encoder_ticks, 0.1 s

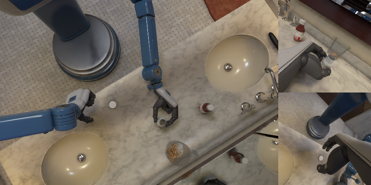R joints 95 36 -110 106 -74 66 70, 641 -100 205, 41 11 -90, -90 20 -39, 77, tips 21 17 177, 34 115 178, 9 116 178, -14 57 94, -30 55 85. L joints 19 26 -33 83 -16 -25 125, 885 189 48, 62 -65 -44, -73 -69 0, 43, tips 23 -33 177, 34 -96 178, 9 -97 178, -14 -61 79, -31 -59 72. Torso joints 542. Camera 780 104 1247, -8 5 -100, 52 85 0
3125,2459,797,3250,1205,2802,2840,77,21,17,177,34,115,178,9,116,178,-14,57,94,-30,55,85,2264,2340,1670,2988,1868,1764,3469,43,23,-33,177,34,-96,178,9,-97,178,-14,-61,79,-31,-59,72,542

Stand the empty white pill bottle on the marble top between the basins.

3125,2459,797,3250,1205,2803,2840,77,22,18,177,34,116,178,9,116,178,-14,57,94,-30,55,84,2265,2342,1667,2987,1871,1766,3468,31,21,-33,177,33,-97,178,9,-98,178,-15,-60,80,-30,-59,73,542
